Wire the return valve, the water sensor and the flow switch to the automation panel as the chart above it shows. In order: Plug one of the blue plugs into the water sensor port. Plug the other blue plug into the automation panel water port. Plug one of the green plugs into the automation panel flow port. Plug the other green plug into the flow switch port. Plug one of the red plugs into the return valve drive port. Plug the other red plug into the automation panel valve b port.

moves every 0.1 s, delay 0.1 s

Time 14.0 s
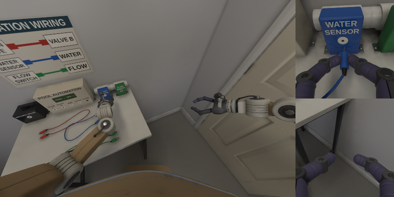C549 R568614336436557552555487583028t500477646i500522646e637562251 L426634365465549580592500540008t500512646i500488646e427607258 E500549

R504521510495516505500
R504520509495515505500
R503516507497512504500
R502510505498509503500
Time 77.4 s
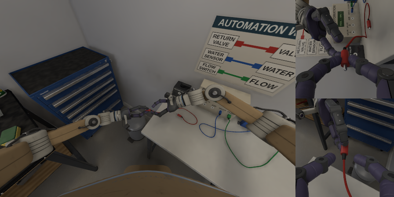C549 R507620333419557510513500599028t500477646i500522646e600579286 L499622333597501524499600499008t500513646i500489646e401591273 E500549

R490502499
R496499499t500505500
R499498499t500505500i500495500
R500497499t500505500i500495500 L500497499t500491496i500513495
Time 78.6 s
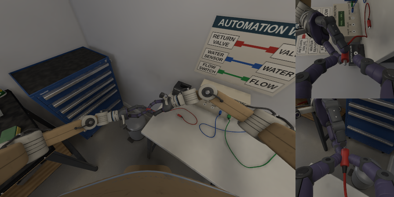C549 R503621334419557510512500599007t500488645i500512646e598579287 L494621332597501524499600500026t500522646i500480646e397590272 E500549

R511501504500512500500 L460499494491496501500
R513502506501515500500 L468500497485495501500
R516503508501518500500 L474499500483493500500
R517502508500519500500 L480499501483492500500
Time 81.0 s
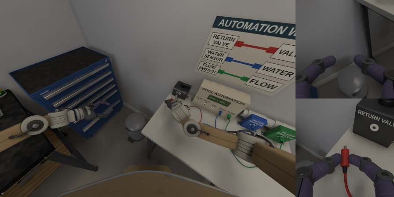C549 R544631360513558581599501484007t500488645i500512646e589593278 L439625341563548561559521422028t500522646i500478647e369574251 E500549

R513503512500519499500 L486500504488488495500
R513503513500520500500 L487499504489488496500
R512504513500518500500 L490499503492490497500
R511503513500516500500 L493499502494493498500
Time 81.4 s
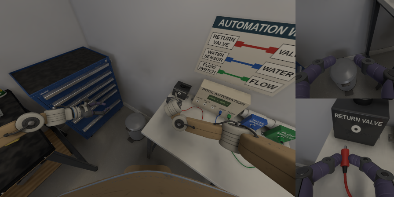C549 R550633365532557575592500460007t500488645i500512646e580591282 L434626343557554563572505431028t500522646i500478647e369573251 E500549

R511501512500512500500 L497499500497496499500
R510501511500507500500 L500498499
R506500507500503500500 L501498498500500500500
hold
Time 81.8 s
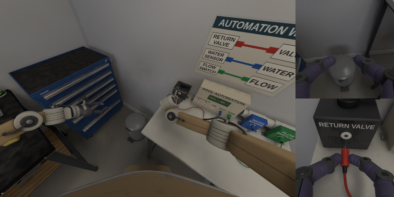C549 R555635371546558567582500443007t500488645i500512646e569590284 L432626344553556564577500436028t500522646i500478647e369572251 E500549

Rt500522489i500467481 L501498499
Rt500516493i500475487
Rt500510496i500483492
Rt500511496
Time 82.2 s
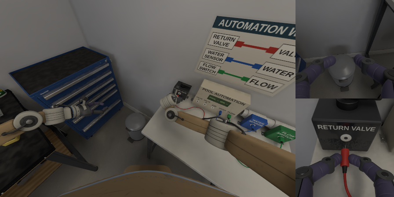C549 R555635372546558567582500443008t500488646i500512646e569590284 L431626344554556563576500436028t500522646i500478647e369572251 E500549

L502498499
Rt500512495
L502498498
hold
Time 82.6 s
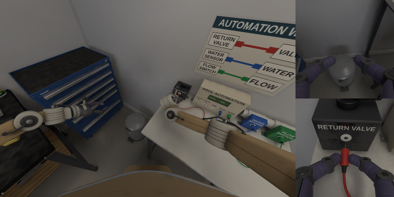C549 R555635372546558568583500444008t500487646i500512646e569590284 L432626344554556563576500436028t500522646i500478647e369572251 E500549

hold
hold
R504498500498499501500
R506497503496498503500
R506496504496498503500 L501498499
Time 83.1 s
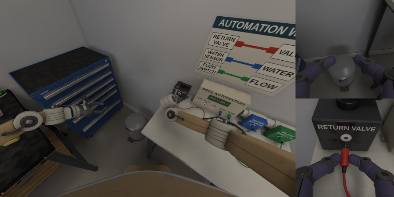C549 R555635372545559567583500444008t500487646i500512646e570590284 L432626343554556563576500436028t500522646i500478647e369572251 E500549

R506496504497499502500
R505498503498499501500
R504499502
R503499501
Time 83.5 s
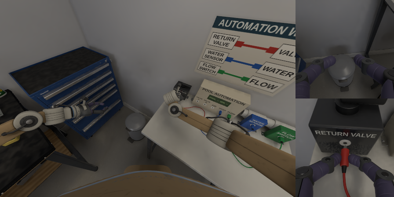C549 R557635374542563565584500446008t500487646i500512646e571590284 L432626343554556563576500436028t500522646i500478647e369572251 E500549

R503498502
R503498502
R504498502
R505499503
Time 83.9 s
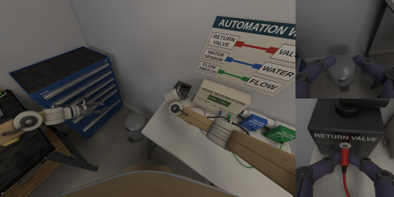C549 R558635375542563565584500446008t500487646i500512646e571590284 L432626343554556563576500436028t500522646i500478647e369572251 E500549

R505499504t500514494i500481491
R506499504t500516492i500478489
R507499505t500519491i500474487
R507499506t500521490i500471484
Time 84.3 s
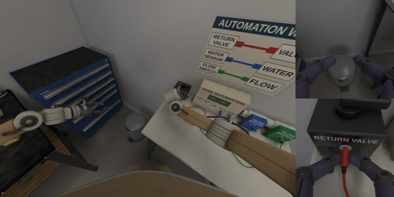C549 R559635377542564565584500446007t500488645i500512646e571590285 L432626344554556563576500436028t500522646i500478647e369572251 E500549

R507498506t500523488i500468481
R508498506t500525486i500465478
hold
R503498500
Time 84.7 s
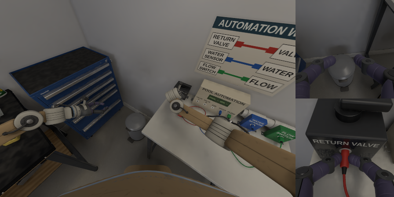C549 R560635378542564565584499446007t500488645i500512645e570589285 L432626344554556563576500436028t500522646i500478647e370572252 E500549

R501497497
R500497496
R500498495
hold
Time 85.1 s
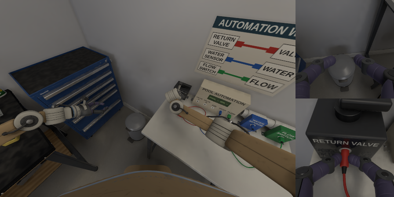C549 R559635377542564565584500446007t500488645i500511645e570589284 L432626344554556563576500436028t500522646i500478647e369572251 E500549

hold
hold
R500498496
Rt500519490i500473485
R501498498t500507497i500490496
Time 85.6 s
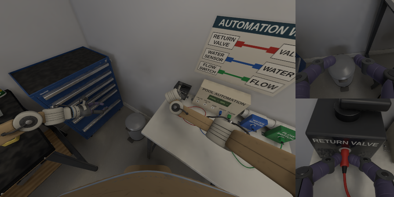C549 R559635377542563565584500446007t500488645i500512645e571590284 L432626343554556563576500436028t500522646i500478647e369572250 E500549

R502499499t500499500i500501500
Rt500497500i500503500
R501497498t500496500i500504500
R498490494
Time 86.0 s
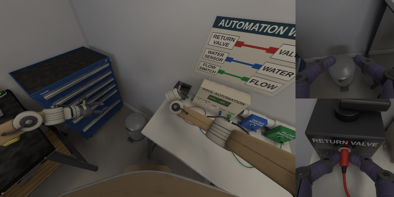C549 R559635377542563565584500446013t500484646i500514646e571589285 L432626343554556563576500436028t500522646i500478647e369572251 E500549

R496483489501500500500t500498500
R495478480502496499500t500498500i500502500e524498502
R496479473502491499500t500498500i500502500e536497499
R500486471501487499500
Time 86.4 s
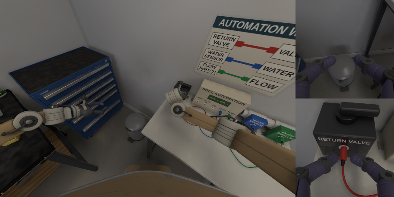C549 R557628371539562568587500450018t500482646i500517646e576589285 L432626343554556563576500435028t500522646i500478647e369572251 E500549

R504493475502484499500t500500501i500501501
R506499478502482499500
R507500479503481499500t500501500
R507500480503482499500
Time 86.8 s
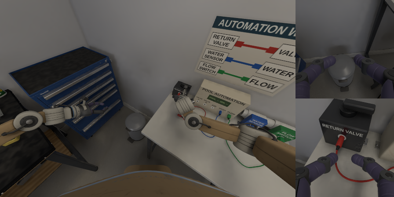C549 R558626361522560577596500472020t500481647i500518647e594590279 L432626343554556563576500435028t500522646i500478647e369572251 E500549

R508501480504482499500e532511460
R509501480504482500500e533506459
R509501480504482500500
R508502480504481500500
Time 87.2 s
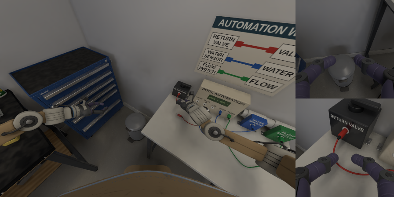C549 R561626353499555584600499502019t500482646i500518647e611594259 L432626344554556563576500435028t500522646i500478647e369572251 E500549

R508503481503481501500
R508503481503481502500
R509503480503481502500
R509503480502481501500
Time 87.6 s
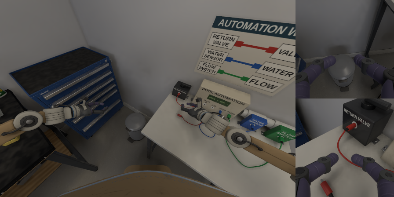C549 R563627345475550583596499529019t500482646i500518647e625585249 L432626344554556563576500435028t500522646i500478647e369572251 E500549

R508503482502481501500
R508504482503481502500
R508505483503482502500
R507507483502482502500
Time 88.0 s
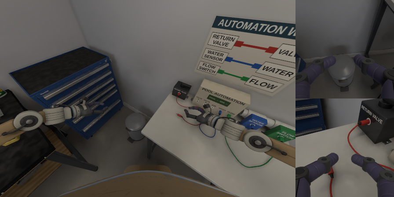C549 R565629338455547576586499551019t500482646i500518647e632578245 L431626344554556563576500435028t500522646i500478647e368572251 E500549

R505508484502482502500
R502511488502482502500
R499512493502483502500
R497511497501487502500
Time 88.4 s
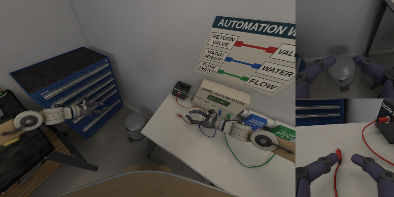C549 R566634332436544563570499572019t500482646i500518647e634573244 L431626344554556563576500436028t500522646i500478647e368572251 E500549

R497507500501491502500
R497502501
R499500500500498500500
hold
